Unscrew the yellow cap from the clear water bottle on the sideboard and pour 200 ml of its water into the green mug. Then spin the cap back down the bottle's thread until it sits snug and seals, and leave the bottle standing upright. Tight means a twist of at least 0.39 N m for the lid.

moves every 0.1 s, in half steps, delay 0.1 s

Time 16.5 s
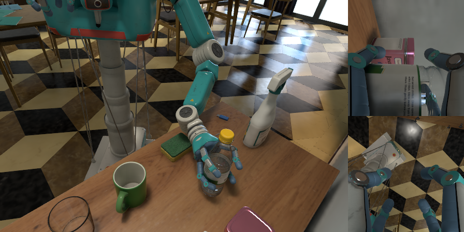C540 R428533387499600500401499490059t500464623i536500623m500536623r464500623e364476420 L536608325538504407566429524067t500542623i546500623m500462623r460500623e536581440

Lt500499500i499500500m500501500r501500500
Lt500491499i488500499m500510498r512500498
Lt500483496i476500495m500520493r523500494
Lt500479494i471500492m500527489r528500491
Li478500494m500523491r519500494
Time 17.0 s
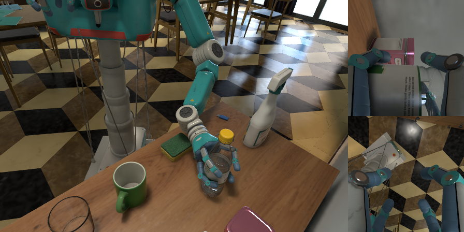C540 R428533387499600500401499490059t500464623i536500623m500536623r464500623e364476420 L536608325538504407567429524051t500535622i535500621m500471621r471500620e536581440

Li486500498m500518494r514500497
Li491501499r511500497
Li492501499
hold
R504496501 L499486502
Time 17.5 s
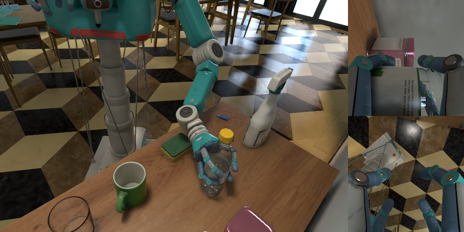C540 R428533387499600500401499490059t500464623i536500623m500536623r464500623e364476420 L536608325537504407567429524042t500531621i528500620m500476619r476500619e536581440

R511494500498502499500 L501464503i491501498r510501497
R515494499497502497500 L499438502
R518494498495502496500 L494426504i490501498m499513496r508501498
R519496494495504496500 L474428514498502499500t500492498i490501498r507501499e526484505
R522496493496504494500 L448442526497504497500i491501498r507501499e514494507
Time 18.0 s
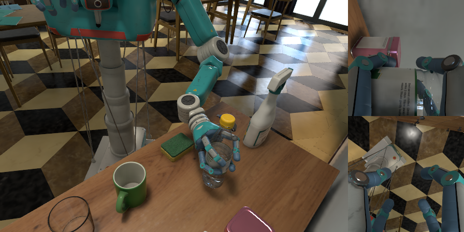C540 R432533386501600498400501491059t500464623i536500623m500536623r464500623e366476421 L535596326537504407566429524038t500528620i527500620m500477619r478500618e540579441

R524496494496504494500 L430460534497504497500i491501498r508501498e499508510
R524494494493504495500 L420470539497504497500t500491497i491502498r508501497e488516509
R525496494493504495500 L415478542495504496500i491502498m499513495r508501497e482520508
R528496493496504494500 L412482543495504496500i491502498m499513495r507501498
R527498490496504494500 L408486543495506496500t500492498i491502498r507501499
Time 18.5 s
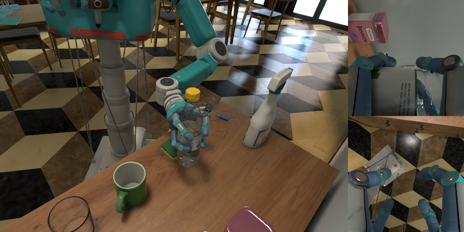C540 R439532383506600493400505495059t500464623i536500623m500536623r464500623e371477421 L514588336534500406565428524037t500528620i527500620m500477619r478500618e540580443

R525502490494504494500 L405488545495506496500i491502498m499513496r507501499
R524504492493504495500 L407492545497504497500i491502498m499513496r507501498
R522506493495504496500 L407492545497506497500t500491497i491502498m499513496r508502498
R519508494497504497500 L407492545495506496500i491502498m499513496r508502498
R514512497497502497500 L405494547495506496500i491502498m499513495r508502498
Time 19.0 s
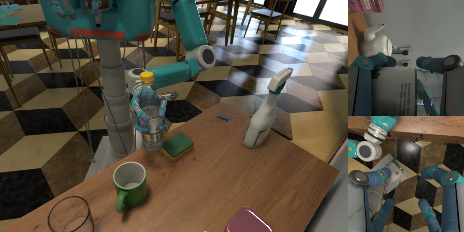C540 R445534380510599488400510498059t500464623i536500623m500536623r464500623e376479420 L489586348529495404564427523038t500528620i527500620m500477619r478500619e530588445

R510516497 L405492545495506496500t500492498i491502498m499513496r508502498e450518497
R504516499 L408492543495504496500i491502498m499513496r508502498
R503516499 L415494542498504495500i491502498m499513496r508502498
R502516501 L425494537497504497500t500491497i491502498m499513495r508502498
R502514501 L438494531497504497500i491502498m499513495r508502498
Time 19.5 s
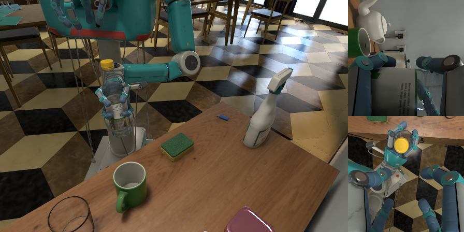C540 R447539379511599487401511499059t500464623i536500623m500536623r464500623e377481419 L464585360525490404562425523038t500528620i527500620m500477619r478500619e516593445

R502512501 L448494526499504497500i491502498m499513495r508502498
R502508501 L465496519t500492498i491502498m499513496r508502498
L484496509i491502498m499513496r508502498
Li491502498m499513496r508502498
Lt500491497i491502498m499513496r508502498
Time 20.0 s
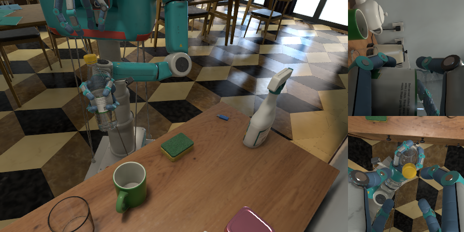C540 R448542378511599487401511499059t500464623i536500623m500536623r464500623e378483419 L454584364523489403561425523038t500528620i527500620m500477619r478500619e508595446

Li491502498m499513496r507502498
R498506499501502498500t500505500i495500500m500495500r505500500 Li491502498m499513496r508502498
R497524497501504496500 Li491502498m499513496r508502498
R496542494502504494500t500505500i495500500m500495500r505500500e491516490 Lt500492498i491502498m499513495r508502498
R496548492502504494500t500505499i492500498m500492498r508500498 Li491502498m499513495r508502498
